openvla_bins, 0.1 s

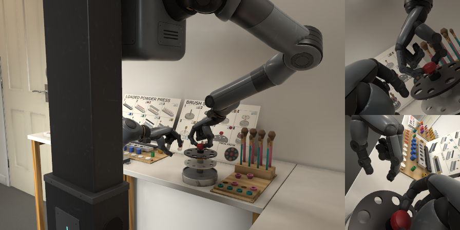R 113 126 1144, -2 99 16, -67 -13 73, 13, tips 16 26 107, 26 66 109, 6 45 64, -13 42 57. L 6 132 1147, 50 75 43, -61 66 -44, 21, tips 17 -21 123, 26 -72 124, 6 -44 75, -13 -40 67. Base. Camera 1250, 1 -99 -17

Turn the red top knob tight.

128 129 128 128 164 133 0 128 128 128 128 128 128 128 128 128 128 128 128 128 128 128 128 128 128 56 128 128 128 128 128 128 128 128 128 128 128 128 128 128 128
